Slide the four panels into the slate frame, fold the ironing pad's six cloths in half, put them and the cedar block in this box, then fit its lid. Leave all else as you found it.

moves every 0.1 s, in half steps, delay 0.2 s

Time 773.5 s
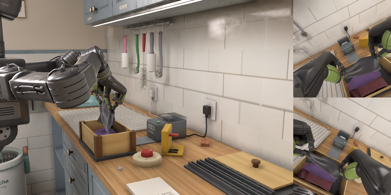C510 R466555523482597518589509544000t515540624i517554625m507545564r490543557l478542551e450523428 L452554552515596478411504456000t515461623i516446624m507455564r490457557l478458551e390520621

R523500515501500496500 L523502515503500493500
R523502515501500496500 L523502515503500493500
R522504513 L522502513
R518504511502500498500 L520504511501500496500
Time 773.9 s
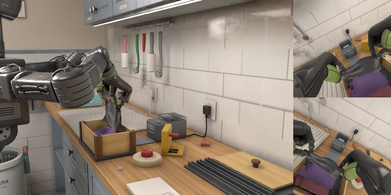C510 R472555526484597519589506545000t515540624i517554625m507545564r490543557l478542551e452524431 L458555555520596480411509456000t515461623i516446624m507455564r490457557l478458551e390521622

R511508506 L513510508501500496500
R503512504502500498500 L505514503
R498510500 L498512502
R496506501 L496508501
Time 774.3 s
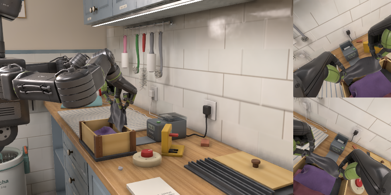C510 R475557528485597520589504545000t515540624i517554625m507545564r490543557l478542551e453524432 L462557557522596481411511456000t515461623i516446624m507455564r490457557l478458551e390523622

hold
hold
hold
hold
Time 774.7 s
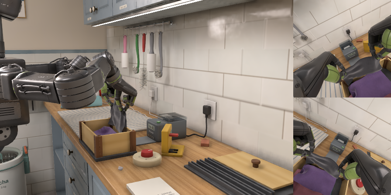C510 R475558528486597520589504545000t515540624i517554625m507545564r490543557l478542551e453525431 L462559557522596481411511456000t515461623i516446624m507455564r490457557l478458551e390524622

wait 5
R496500499 L496500501
R494502499 L496504501
R492506499 L494508501
R491508497498502502500 L492510499
